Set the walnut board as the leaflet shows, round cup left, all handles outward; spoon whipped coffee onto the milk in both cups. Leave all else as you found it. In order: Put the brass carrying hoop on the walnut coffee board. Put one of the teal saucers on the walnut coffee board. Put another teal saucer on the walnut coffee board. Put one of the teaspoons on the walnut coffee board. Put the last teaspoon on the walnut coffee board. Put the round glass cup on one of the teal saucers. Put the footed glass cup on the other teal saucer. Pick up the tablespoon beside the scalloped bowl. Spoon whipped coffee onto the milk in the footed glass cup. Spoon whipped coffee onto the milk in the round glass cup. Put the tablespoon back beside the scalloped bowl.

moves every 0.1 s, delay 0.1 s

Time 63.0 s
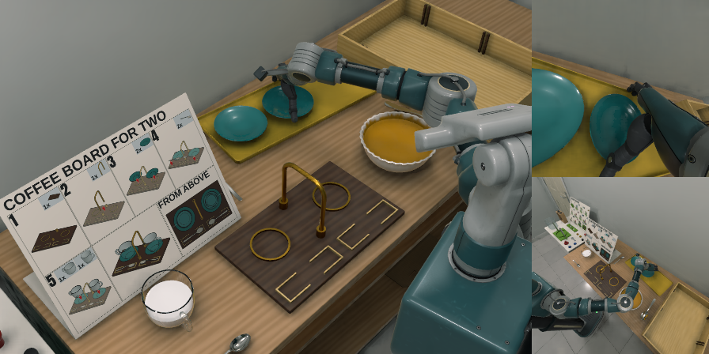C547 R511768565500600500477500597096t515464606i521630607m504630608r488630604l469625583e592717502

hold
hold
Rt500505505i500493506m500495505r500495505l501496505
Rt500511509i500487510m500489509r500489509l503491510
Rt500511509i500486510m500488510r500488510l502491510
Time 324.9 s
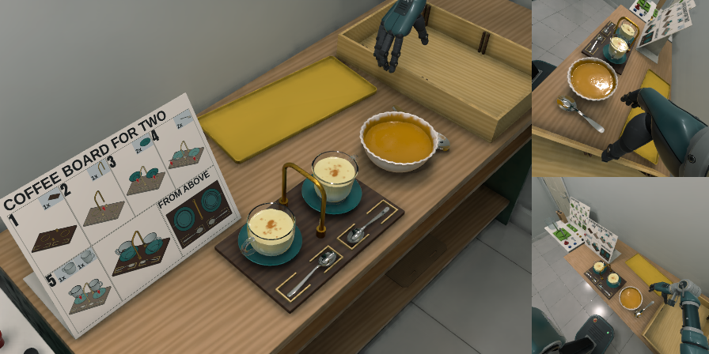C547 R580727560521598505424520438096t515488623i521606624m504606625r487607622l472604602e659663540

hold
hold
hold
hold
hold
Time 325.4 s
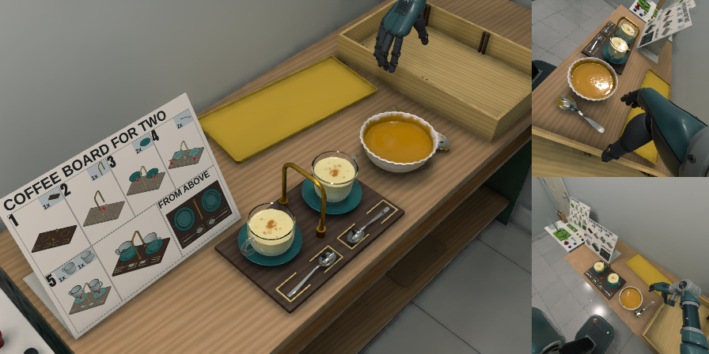C547 R580727560521598505424520438096t515488623i521606624m504606625r487607622l472604602e659663540

done
